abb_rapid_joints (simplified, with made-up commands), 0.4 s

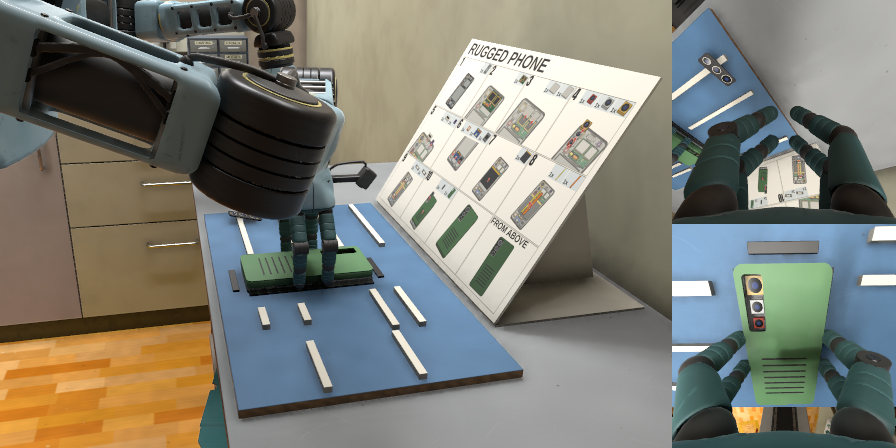R joints 68 17 -86 95 -111 89 -13, 418 2 32, 0 0 -100, 1 -100 0, 76, tips 18 -46 131, 19 46 131, -19 46 131, -19 -46 131. L joints 48 70 -49 116 -103 89 101, 446 296 116, 12 -7 -99, 50 87 -1, 12, tips 19 14 131, 19 -14 131, -19 -14 131, -19 14 131. Torso joints 758. Base. Camera 264 -749 384, 23 90 -36, 97 -24 2
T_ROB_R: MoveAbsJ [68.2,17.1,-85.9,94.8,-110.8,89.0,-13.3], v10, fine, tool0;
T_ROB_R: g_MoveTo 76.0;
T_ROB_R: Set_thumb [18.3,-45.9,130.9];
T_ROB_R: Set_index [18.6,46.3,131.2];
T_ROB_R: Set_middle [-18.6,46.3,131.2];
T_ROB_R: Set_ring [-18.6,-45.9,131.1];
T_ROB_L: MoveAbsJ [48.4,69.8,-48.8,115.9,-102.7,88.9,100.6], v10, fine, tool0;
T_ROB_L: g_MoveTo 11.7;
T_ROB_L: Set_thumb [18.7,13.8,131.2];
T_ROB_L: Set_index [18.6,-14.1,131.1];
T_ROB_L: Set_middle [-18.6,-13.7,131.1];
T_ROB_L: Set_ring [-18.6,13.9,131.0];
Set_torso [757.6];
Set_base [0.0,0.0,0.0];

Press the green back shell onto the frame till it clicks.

T_ROB_R: MoveAbsJ [68.1,17.1,-86.1,94.6,-111.0,88.7,-13.4], v10, fine, tool0;
T_ROB_R: g_MoveTo 78.9;
T_ROB_R: Set_thumb [18.3,-48.1,130.9];
T_ROB_R: Set_index [18.6,48.5,131.2];
T_ROB_R: Set_middle [-18.6,48.6,131.2];
T_ROB_R: Set_ring [-18.6,-48.0,131.1];
T_ROB_L: g_MoveTo 12.1;
T_ROB_L: Set_thumb [18.8,14.0,131.3];
T_ROB_L: Set_index [18.6,-14.4,131.2];
T_ROB_L: Set_middle [-18.6,-13.8,131.1];
T_ROB_L: Set_ring [-18.6,14.4,131.3];
Set_base [-0.1,0.1,0.0];
